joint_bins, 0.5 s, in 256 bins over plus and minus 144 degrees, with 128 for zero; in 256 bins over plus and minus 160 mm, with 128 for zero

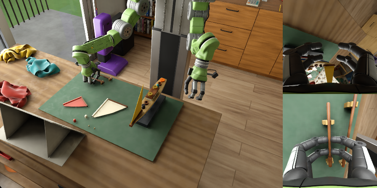R joints 17 -13 53 53 122 138 -71, 397 -314 16, -28 0 -96, -96 0 28, 3, tips 18 -10 130, 18 9 130, -18 9 131, -18 -10 130. L joints 23 -31 60 97 56 -128 -123, 461 311 200, 43 0 -90, 78 50 37, 37, tips 19 27 131, 18 -26 131, -18 -26 131, -18 26 131. Torso joints 763. Base. Camera 1239 441 935, -65 -32 -69, -46 89 1

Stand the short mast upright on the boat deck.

128 124 131 130 126 130 126 0 128 128 128 128 127 128 128 127 128 128 129 128 128 128 128 128 128 128 128 74 128 128 128 128 128 128 128 128 128 128 128 128 128 128 128 128
